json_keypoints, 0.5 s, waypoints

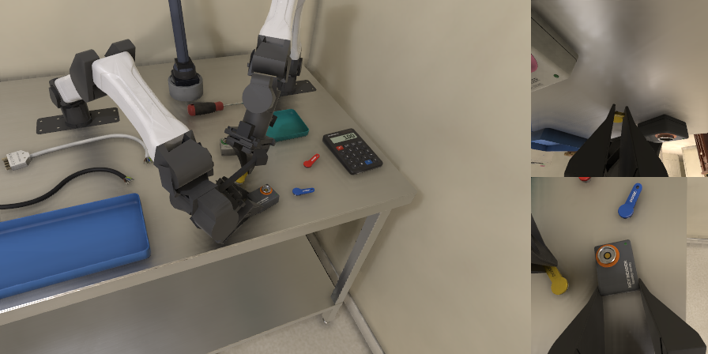R 483 32 24, -18 60 -78, 96 29 0, 44. L 385 57 22, 32 -41 -85, 79 61 0, 12. Camera 935 -170 602, -63 31 -71, 37 93 8
{"right": {"points": [504.4, -40.5, 117.7, 452.4, 22.5, 24.1, 513.8, 40.9, 24.3]}, "left": {"points": [345.8, 106.9, 124.0, 397.1, 67.0, 21.9, 372.1, 47.6, 21.8]}}

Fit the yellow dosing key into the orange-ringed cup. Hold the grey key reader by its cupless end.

{"right": {"points": [504.3, -40.6, 117.8, 457.2, 23.8, 24.1, 509.0, 39.3, 24.3]}, "left": {"points": [382.6, 117.1, 175.1, 434.5, 79.9, 72.9, 419.5, 64.4, 73.2]}}
